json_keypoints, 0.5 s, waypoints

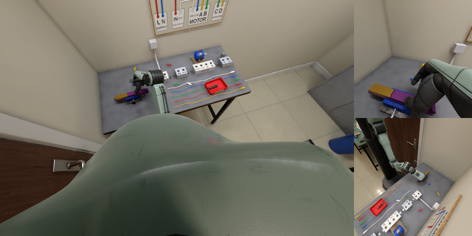R 626 114 883, 1 52 -85, 100 1 2, 24, tips 20 26 148, 20 86 150, 8 52 89, -14 49 80. Base. Camera 86 -16 1512, 38 -11 -92, -27 -96 0
{"arm": {"points": [624.7, 51.4, 985.3, 604.1, 114.1, 882.7, 647.9, 114.5, 883.5], "thumb": [20.0, 26.1, 148.3], "index": [19.9, 85.7, 150.5], "middle": [8.0, 52.3, 89.0], "ring": [-13.8, 48.6, 79.5]}, "base": [0.0, 0.0, 0.000]}

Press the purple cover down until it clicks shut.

{"arm": {"points": [639.9, 50.6, 979.2, 618.8, 113.3, 876.7, 662.7, 113.8, 877.4], "thumb": [19.8, 25.7, 148.8], "index": [19.9, 85.8, 150.4], "middle": [7.9, 52.8, 88.6], "ring": [-13.8, 48.6, 79.6]}, "base": [0.1, 0.0, 0.000]}
